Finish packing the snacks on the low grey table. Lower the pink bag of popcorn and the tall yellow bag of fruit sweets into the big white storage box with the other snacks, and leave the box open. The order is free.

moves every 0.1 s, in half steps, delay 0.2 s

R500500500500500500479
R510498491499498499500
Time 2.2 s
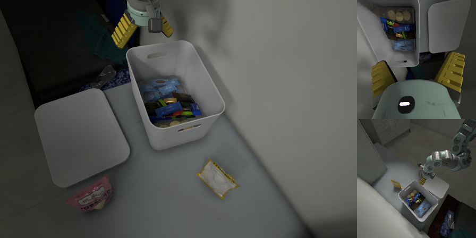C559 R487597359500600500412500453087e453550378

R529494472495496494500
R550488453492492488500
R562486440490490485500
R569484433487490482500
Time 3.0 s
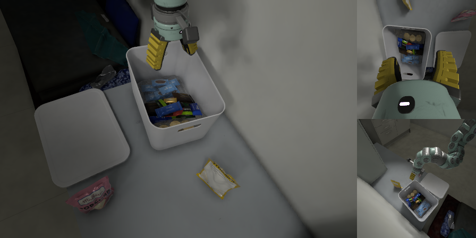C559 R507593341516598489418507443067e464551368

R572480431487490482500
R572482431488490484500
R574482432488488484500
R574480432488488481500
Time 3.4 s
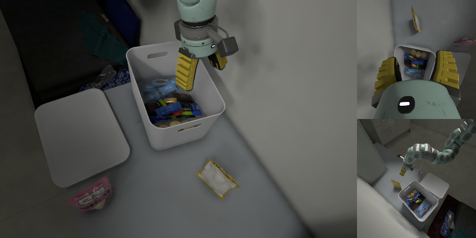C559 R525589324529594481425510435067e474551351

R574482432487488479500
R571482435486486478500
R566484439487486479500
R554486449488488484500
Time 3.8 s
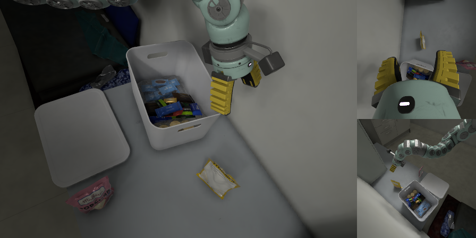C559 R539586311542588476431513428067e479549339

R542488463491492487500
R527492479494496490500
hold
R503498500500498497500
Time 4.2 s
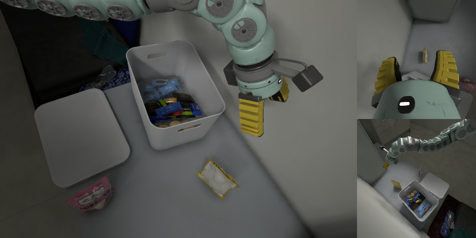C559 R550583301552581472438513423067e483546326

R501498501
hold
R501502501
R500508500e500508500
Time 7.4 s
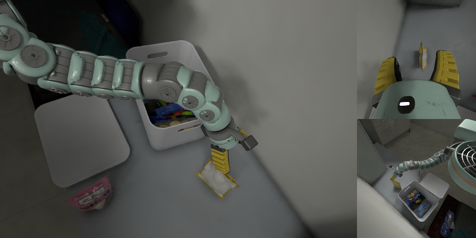C559 R551635301554580472439514422067e483596325

R500542500e500540500
R500538500e500536500
R500532500e500532500
R500530500e500532500
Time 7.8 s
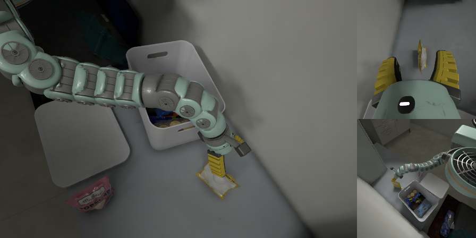C559 R551643301554580472439514422067e483604325

R500532500e500534500
R500528500e503534500
R500520500e501526501
R500510500e500514500
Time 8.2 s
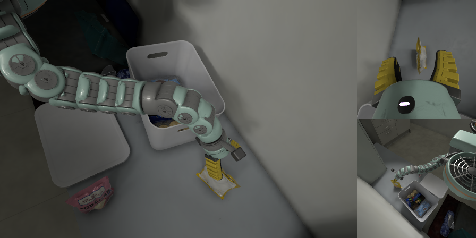C559 R551650301554580472439514422067e483611325

hold
hold
hold
R501502501
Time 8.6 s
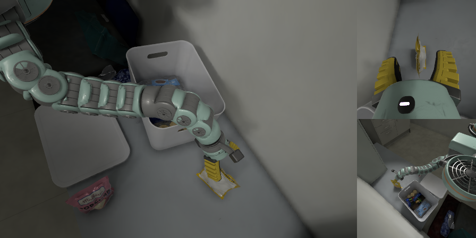C559 R551652301554580472439514422067e483615325

hold
hold
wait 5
R507524507500502500500
R512546513500504500500
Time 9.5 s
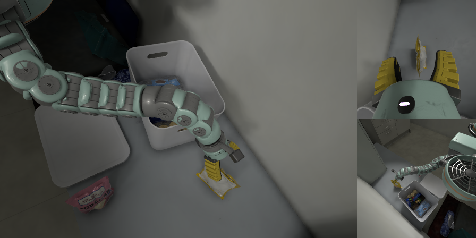C559 R551652301554580472439514422067e483615325

R511560512
R502566506500500500460
R499566501500500500460
R499558501501500499460
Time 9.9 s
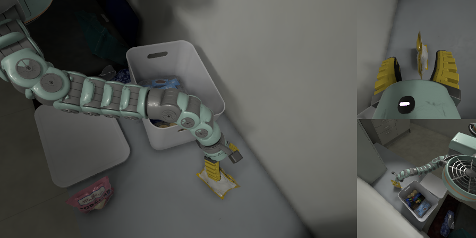C559 R553660303553580471438514423067e484617325

R497552500
R500542500
R497526500501500501460
R500506500500500500460
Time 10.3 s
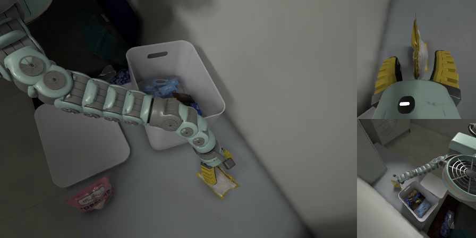C559 R553673303553580471438514423057e485622324

R500500500500500500460
R500500500500500500464
hold
hold
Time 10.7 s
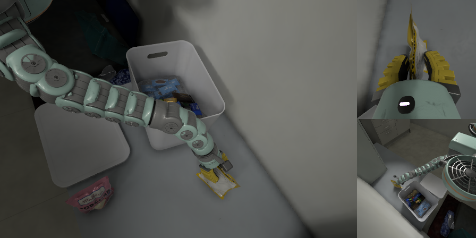C559 R553675303553580472438514423028e486622324

hold
R500500500
hold
hold
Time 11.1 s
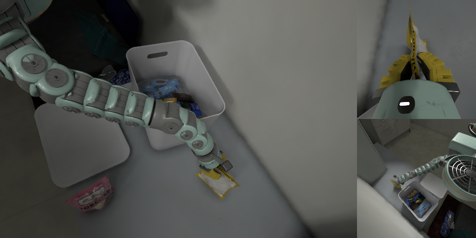C559 R553675303553580472438514423001e486622324

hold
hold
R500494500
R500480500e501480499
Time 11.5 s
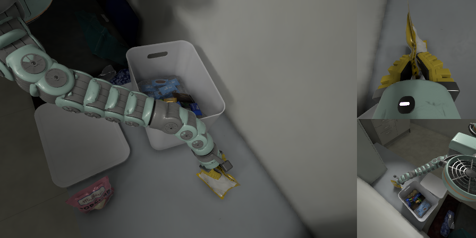C559 R553675303553580472438514423000e486622324

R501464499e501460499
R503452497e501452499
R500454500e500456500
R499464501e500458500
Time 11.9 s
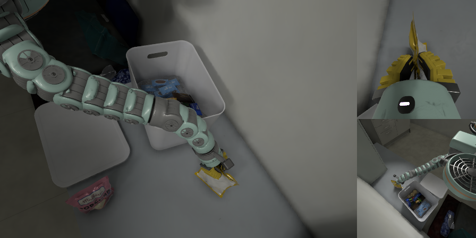C559 R553670303554580472438514423011e486615324

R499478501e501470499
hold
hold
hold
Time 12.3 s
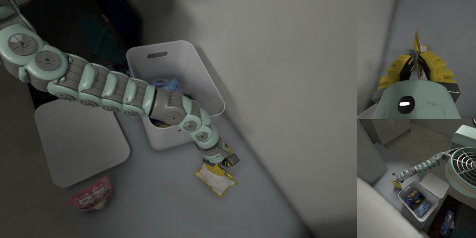C559 R553663303554580472438514423011e486609323

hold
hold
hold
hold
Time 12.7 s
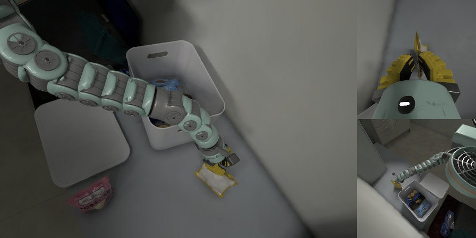C559 R553663303553580472438514423002e486609323

R498474504500496500500
R496444511501494499500
R496418520501490499500
R493404528501488499500
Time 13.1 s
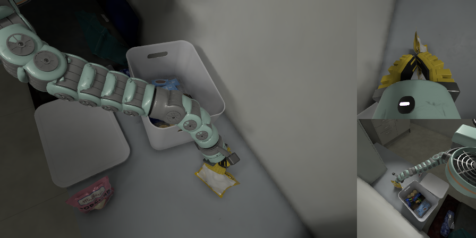C559 R552661304553580472439514422000e485609324

R491394532501488499500
R486396536501490499500
R485398540501488499500
R482404546500488500500e504464550
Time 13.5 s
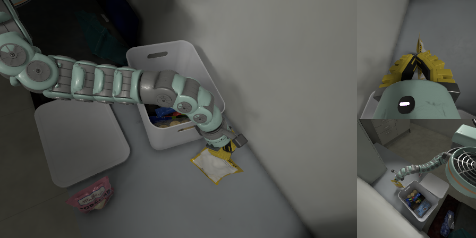C559 R550642309557579478445517418000e481604329

R478408554500486500500e506470558
R474414564500484500500e502468560
R466426573499482501500e496464565
R460442581500480503500e489470572
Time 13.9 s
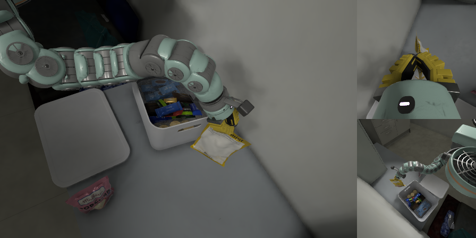C559 R546621319559579484453518413000e480597340

R454466589501476504500e481482575
R451488592501476504500
R450508595500476506500
R450522595499474508500
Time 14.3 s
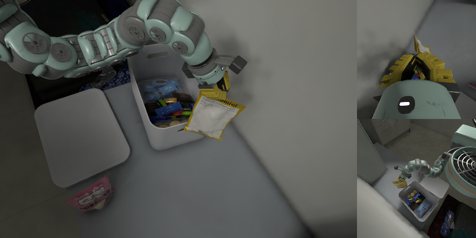C559 R537609335560580494467518407000e477591355

R455530594501474507500
R458536594502476509500
R459540595504478510500
R462542595505478512500
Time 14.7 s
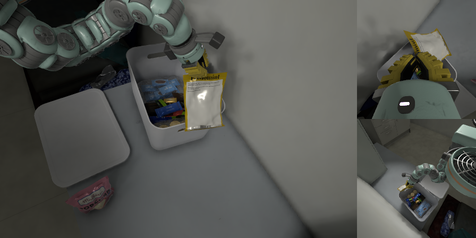C559 R525614358556582507486517402000e466593374

R465544593505478512500
R473534572505482509500
R486516536
R498504507
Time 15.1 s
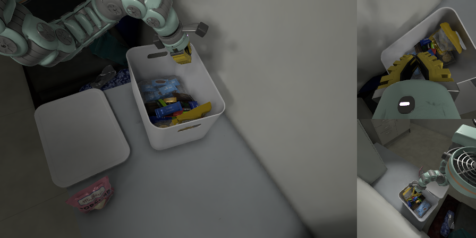C559 R517622376548586517499519402000e459596381

hold
R500500500
hold
hold
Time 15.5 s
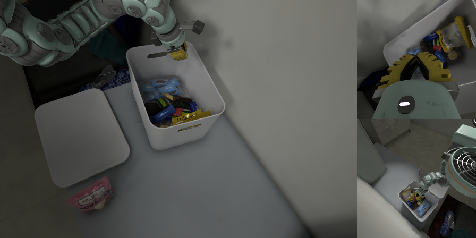C559 R516624380546587520502521402000e457597382

hold
hold
hold
hold
hold
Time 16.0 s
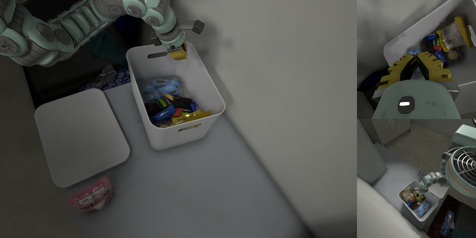C559 R515624380546587520502521402000e457597382

hold
hold
hold
hold
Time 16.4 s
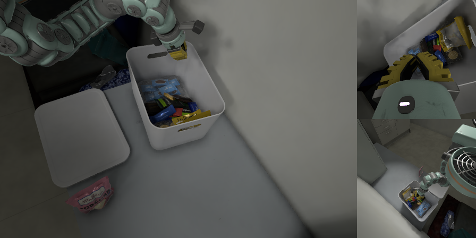C559 R515624380546587520502521402000e457597382

hold
hold
hold
hold
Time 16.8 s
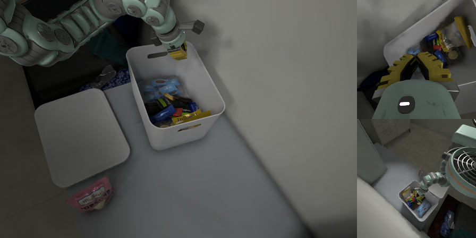C559 R515624380546587520502521402000e457597382

hold
hold
hold
hold
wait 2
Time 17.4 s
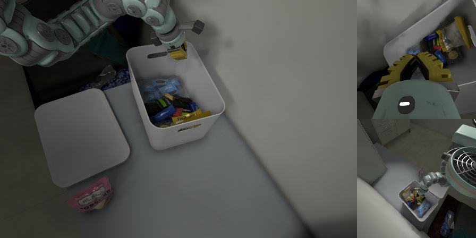C559 R515624380546587520502521402000e457597382

hold
hold
hold
hold
hold
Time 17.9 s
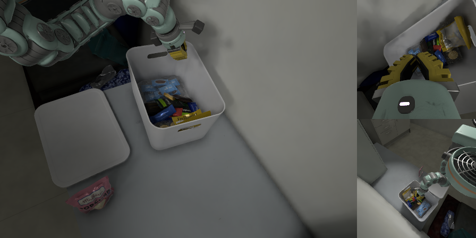C559 R515624380546587520502521402000e457597382

hold
hold
hold
hold
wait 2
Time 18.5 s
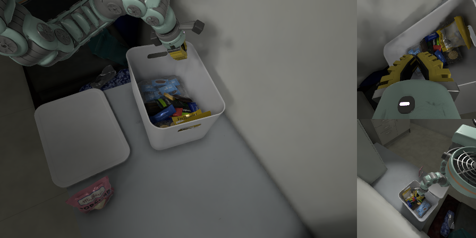C559 R515624380546587520502521402000e457597382

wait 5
R502518490499510499540
R505536482499520499540
R504548478499530499540e487542498
R507550475500536497540e488548495
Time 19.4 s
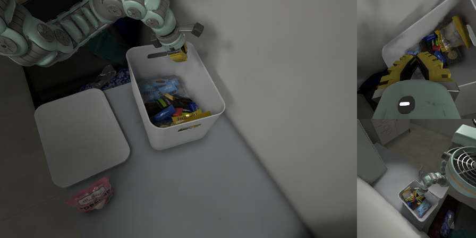C559 R516627379547587517497520402000e457598382

R507550478500538497540
R509544476499538496540
R507540478499538496540
R507538481497538497540
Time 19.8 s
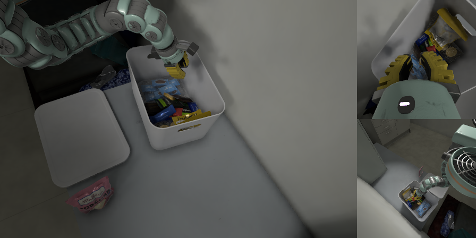C559 R518639373551586501469520407028e454608381

R505536482497538497540
R507532481499538496540
R505534482499538499533
R507532483500538497500
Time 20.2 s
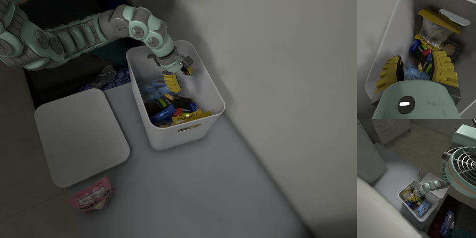C559 R519646369552585486447519417059e453613381

R508532482499538496500
R510534481499538496500
R509534484499538499500
R508532482499538499500
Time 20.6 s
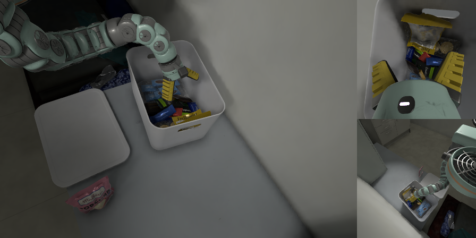C559 R520653366547583471426520436087e455617380

R509530484500536497500
R509526484500534497500
R508526482499522499500
R509528484500510500500
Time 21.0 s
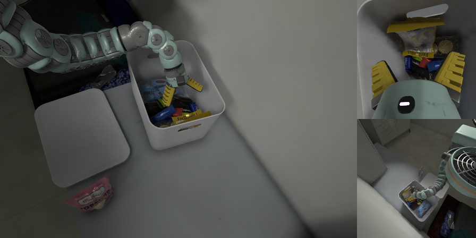C559 R523660362539582458411521458087e462620377

R506518489
hold
hold
R501500501500500500500
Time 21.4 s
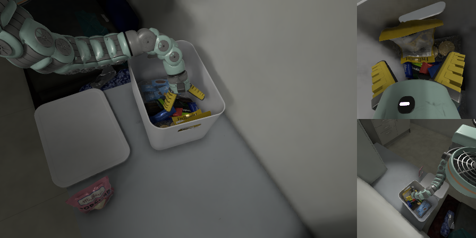C559 R524665359535582455408520465087e466621374

hold
R500500500
R501502499
R508518491499500499500
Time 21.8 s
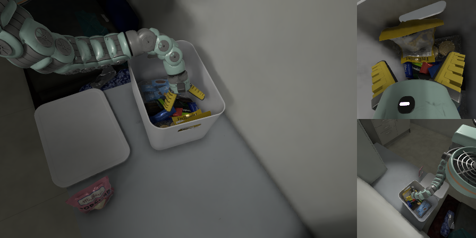C559 R525665359535582455408521465087e466621374

R518536478
R523548472499500499500
R523552472499500499500
R520546474500500497500
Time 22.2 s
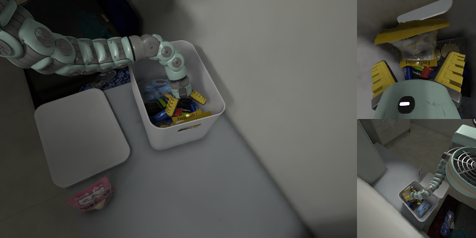C559 R527670356536581454409521465087e468622372

R515534481500500497500
R512530484
R512530487500500500500
R515528484499500499500
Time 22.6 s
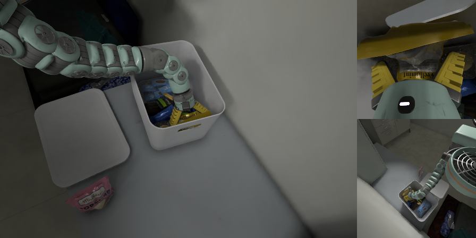C559 R531680351537580453409522465087e474623366

R511524485
R505514493501500499500
hold
hold
